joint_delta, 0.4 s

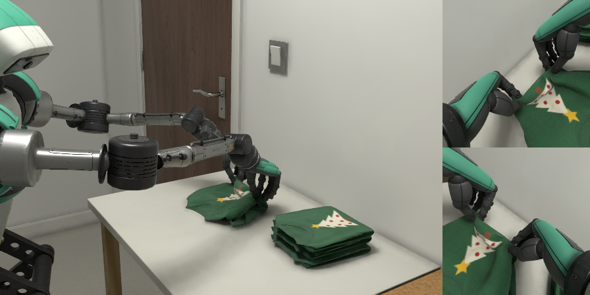R joints 97 13 -94 55 81 -39 23, 717 29 51, 5 18 -98, 90 42 12, 0, tips 20 37 125, 21 54 127, 3 51 125, -13 47 122, -28 49 110. L joints 76 38 -64 82 48 -56 42, 692 146 48, 11 -15 -98, -99 7 -12, 2, tips 11 -34 125, 21 -50 126, 5 -53 127, -13 -49 123, -28 -49 109. Torso joints 184. Base. Camera 285 -1195 593, 24 92 -30, 97 -25 1

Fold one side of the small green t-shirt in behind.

R478461515422523510442500t500539480i497475488m501492496r500500500l500500500 L497478498452499524480498t508462481i497522489m499513493r501502499l500500500 B500500500
